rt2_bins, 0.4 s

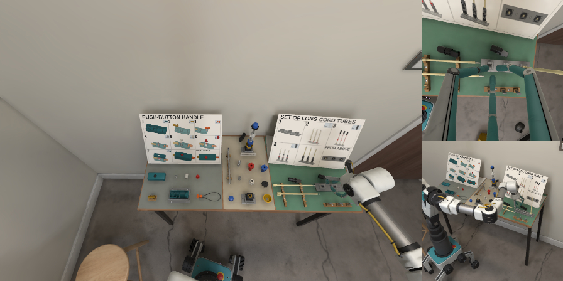R 638 -442 92, 30 3 -95, -13 -99 -7, 20, tips 0 -16 199, 14 8 199, -14 8 200. Base. Camera 143 12 1013, 51 17 -84, 32 -95 -1

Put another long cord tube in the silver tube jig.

0 110 162 119 169 138 165 226 128 128 128 128 128 128 128 128 128 128 128 128
